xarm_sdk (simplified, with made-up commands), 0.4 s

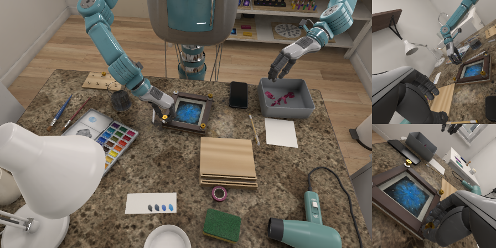R 585 -42 57, 0 0 -100, 18 98 0, 9, tips 15 35 124, 24 59 125, 6 59 126. L 473 325 186, 22 -26 -94, -61 71 -34, 36, tips 14 -21 124, 21 -72 126, 4 -72 125. Base. Camera 1071 98 672, -60 -8 -80, -12 99 0
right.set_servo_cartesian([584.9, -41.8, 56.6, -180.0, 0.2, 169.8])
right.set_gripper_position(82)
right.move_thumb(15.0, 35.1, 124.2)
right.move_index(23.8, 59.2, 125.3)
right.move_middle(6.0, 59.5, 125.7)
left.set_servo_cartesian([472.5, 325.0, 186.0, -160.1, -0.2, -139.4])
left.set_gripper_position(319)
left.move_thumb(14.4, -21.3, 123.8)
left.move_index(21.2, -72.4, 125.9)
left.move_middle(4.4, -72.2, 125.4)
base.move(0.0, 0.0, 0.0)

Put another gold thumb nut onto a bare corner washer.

right.set_servo_cartesian([585.1, -42.2, 53.4, -179.9, 0.2, 170.3])
right.set_gripper_position(0)
right.move_thumb(14.5, 43.7, 121.5)
right.move_index(23.6, 56.0, 124.3)
right.move_middle(5.9, 53.5, 123.4)
left.set_servo_cartesian([472.5, 325.0, 185.8, -160.1, -0.2, -139.4])
left.set_gripper_position(320)
left.move_thumb(14.5, -21.1, 123.8)
left.move_middle(4.4, -71.9, 125.4)
base.move(0.1, -0.2, 0.0)
